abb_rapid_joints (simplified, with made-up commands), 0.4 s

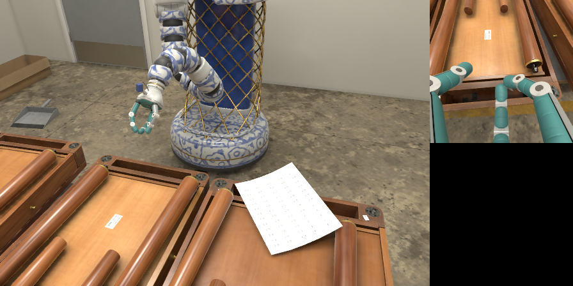R joints -24 12 -23 34 113 33 -79, 783 -30 247, 77 -7 -63, -38 -84 -38, 31, tips 0 -54 146, 10 6 147, -4 2 145. Torso joints 29. Camera 1622 521 834, -79 -27 -55, -31 95 -2
MoveAbsJ [-23.5,12.3,-22.7,33.7,113.0,32.9,-79.0], v10, fine, tool0;
g_MoveTo 31.3;
Set_thumb [0.0,-53.9,146.5];
Set_index [10.3,5.9,146.6];
Set_middle [-4.5,2.4,144.6];
Set_torso [29.3];

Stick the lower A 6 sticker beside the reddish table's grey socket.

MoveAbsJ [-11.9,12.0,-24.2,34.7,116.2,34.2,-82.9], v300, fine, tool0;
g_MoveTo 30.5;
Set_thumb [0.0,-53.5,146.5];
Set_index [10.0,5.8,146.5];
Set_middle [-3.9,2.4,144.4];
